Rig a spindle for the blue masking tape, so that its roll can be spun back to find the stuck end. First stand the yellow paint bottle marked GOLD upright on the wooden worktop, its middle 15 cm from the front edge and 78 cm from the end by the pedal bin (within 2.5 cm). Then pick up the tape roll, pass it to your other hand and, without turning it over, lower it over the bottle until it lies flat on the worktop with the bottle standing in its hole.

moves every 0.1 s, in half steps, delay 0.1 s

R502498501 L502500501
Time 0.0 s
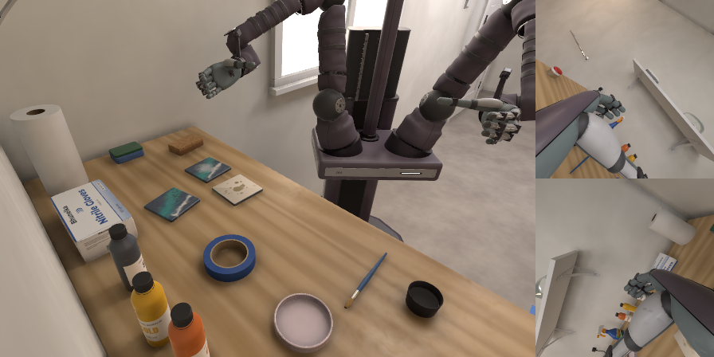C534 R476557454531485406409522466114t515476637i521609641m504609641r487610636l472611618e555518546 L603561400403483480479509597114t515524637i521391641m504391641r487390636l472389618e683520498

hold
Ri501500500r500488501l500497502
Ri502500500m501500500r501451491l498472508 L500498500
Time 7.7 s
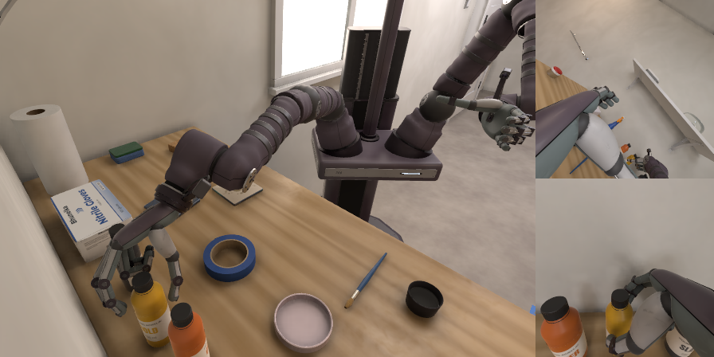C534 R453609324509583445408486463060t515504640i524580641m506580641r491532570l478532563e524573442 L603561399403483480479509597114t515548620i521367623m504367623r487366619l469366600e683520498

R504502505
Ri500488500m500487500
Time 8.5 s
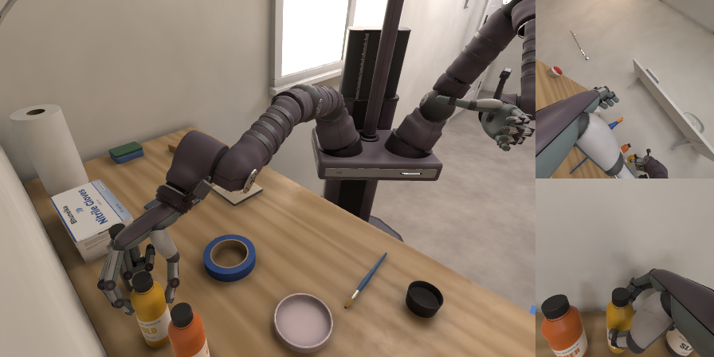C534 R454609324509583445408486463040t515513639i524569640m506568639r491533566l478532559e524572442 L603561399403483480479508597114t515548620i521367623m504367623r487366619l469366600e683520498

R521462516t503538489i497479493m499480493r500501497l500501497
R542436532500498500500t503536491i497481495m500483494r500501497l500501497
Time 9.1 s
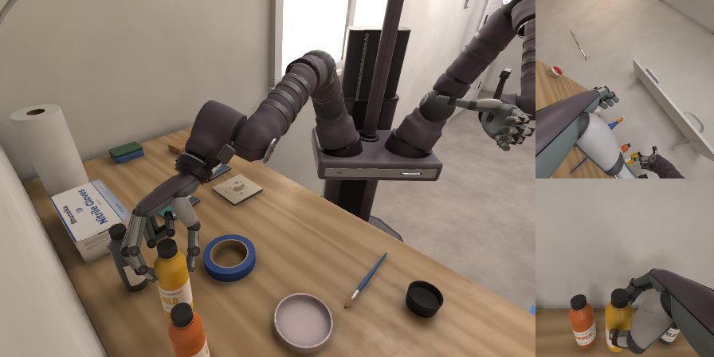C534 R464597332510583445409486461039t515513640i524568641m506567641r491535560l478534553e532553449 L603561399403483480479509597114t515548620i521367623m504367623r487366619l469366600e683520498

R604482589
R605492590500498500500
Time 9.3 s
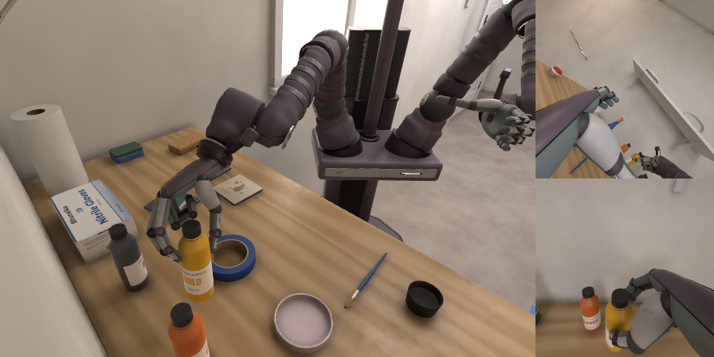C534 R473595339511583445409486461039t515514639i524568641m507567641r491536558l477535552e540543455 L603561399403483480479509597114t515548620i521367623m504367623r487366619l469366600e683520498

R605496590500496500500
R605498590
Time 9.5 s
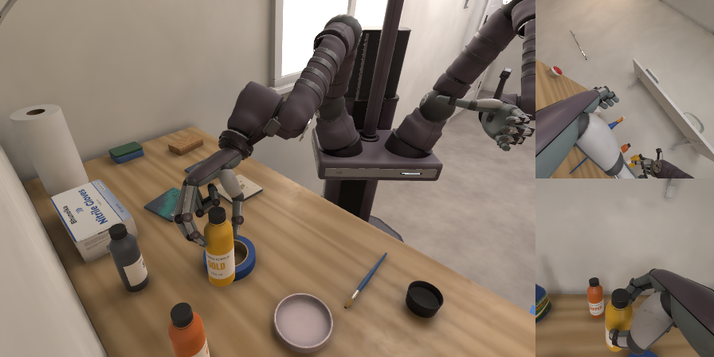C534 R482594346511583445409485460039t515514639i524568641m507567641r491536558l477535552e549535461 L603561399403483480479509597114t515548620i521367623m504367623r487366619l469366600e683520498

R605498590503496499500
R608498590
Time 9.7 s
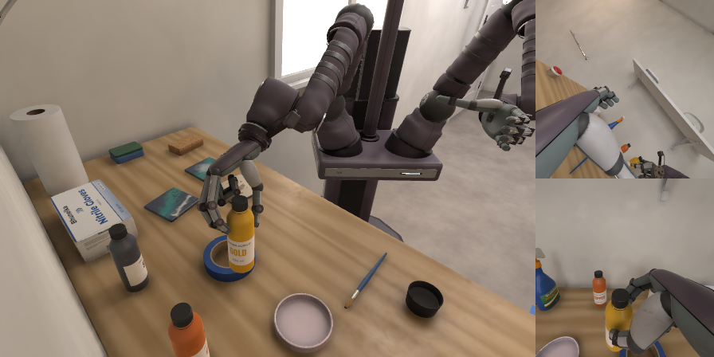C534 R490594354512582445410485459039t515514639i524568641m507567641r491536558l477535552e557530467 L603561399403483480479509597114t515548620i521367623m504367623r487366619l469366600e683520498

R607498587503496499500
R607502587
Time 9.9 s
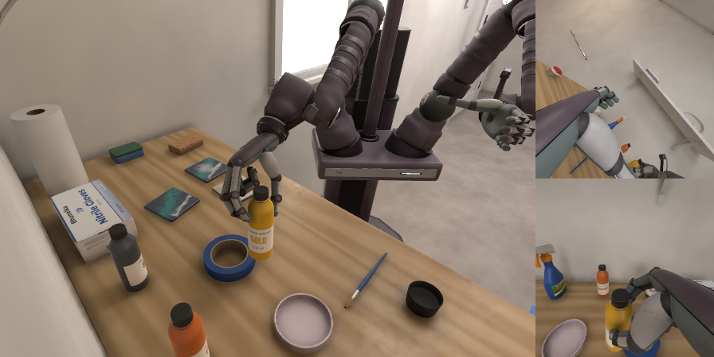C534 R499594361512583445410486459039t514514639i524568641m507567641r491536558l477535552e565526473 L603561399403483480479509597114t515548620i521367623m504367623r487366619l469366600e683520498

R606506586500496500500
R601520581t505541488m499479491r500501499l500501500
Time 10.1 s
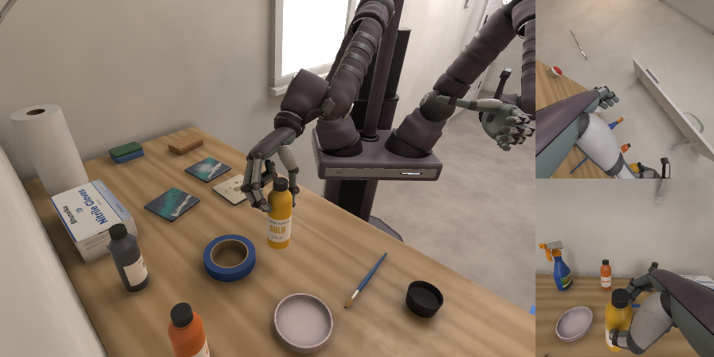C534 R508595368513583446410486458039t514514639i524568641m507567641r491536558l477535552e573524480 L603561399403483480479509597114t515548620i521367623m504367623r487366619l469366600e683520498

R594532575502496501500
R575540562
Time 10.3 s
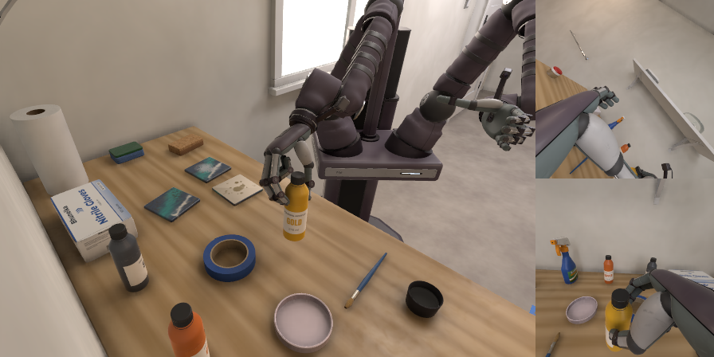C534 R517597375513583445411486457039t515513640i524568641m507567641r491536558l477536552e580523486 L603561399403483480479509597114t515548620i521367623m504367623r487366619l469366600e683520498

R556542547
R532530529500498500500
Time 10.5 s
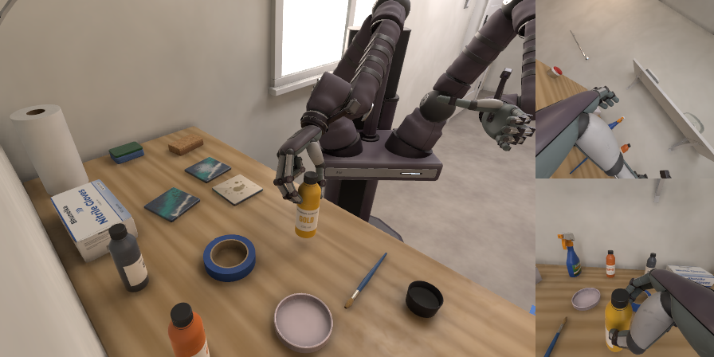C534 R523601380514583446411486456039t515513640i524568641m507567641r491537557l477536552e587524490 L603561399403483480479509597114t515548620i521367623m504367623r487366619l469366600e683520498

hold
R503504506
